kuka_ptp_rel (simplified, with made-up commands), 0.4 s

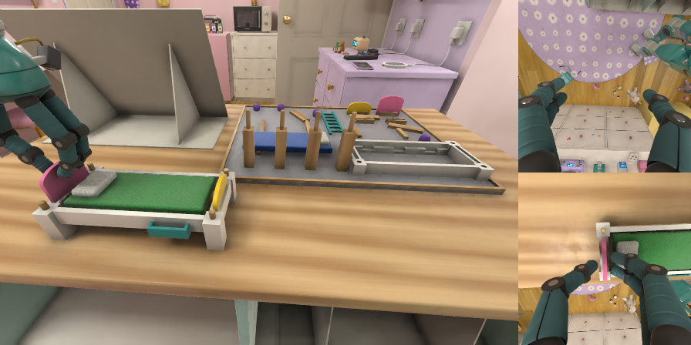R joints 93 28 -85 63 -87 81 12, 546 -56 893, -1 -5 -100, -75 -66 4, 18, tips 0 -18 146, 12 17 147, -12 17 147. L joints 64 111 -40 124 -64 93 -104, 301 389 1097, 0 0 -100, -76 -65 0, 112, tips 0 66 145, 12 -64 147, -12 -64 147. Torso joints 485. Base. Head -46 35. Camera 170 -63 1058, 57 -59 -57, -72 -70 0

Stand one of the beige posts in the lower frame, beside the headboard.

R: PTP_REL {A1 2.59, A2 11.85, A3 2.41, A4 14.18, A5 2.36, A6 3.78, A7 -3.73}
R: GRIP(30.7)
R: SET_index({index_x 0.0, index_y 1.1, index_z 0.0})
R: SET_middle({middle_x 0.0, middle_y 1.0, middle_z 0.0})
L: PTP_REL {A1 0.04, A2 -0.14, A3 0.06, A4 0.01, A5 -0.04, A6 0.11, A7 0.15}
L: GRIP(112.7)
